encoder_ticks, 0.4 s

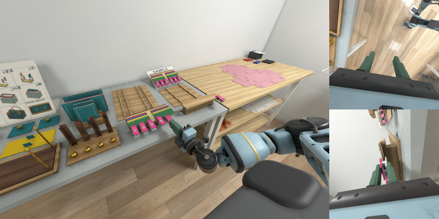R joints 81 64 -91 126 -47 -68 22, 539 -275 63, 100 4 2, 2 1 -100, 16. L joints 126 79 -67 129 -71 110 -26, 355 359 212, 0 0 -100, -98 -18 0, 52. Torso joints 354. Base. Camera 207 -43 467, 68 -39 -62, -50 -87 0
2965,2782,1009,3481,1510,1280,2295,16,3476,2944,1283,3514,1240,3301,1757,52,354,0,0,2048

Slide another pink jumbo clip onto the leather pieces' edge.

2972,2769,1021,3451,1516,1301,2303,34,3476,2944,1283,3515,1240,3301,1757,52,354,0,0,2048
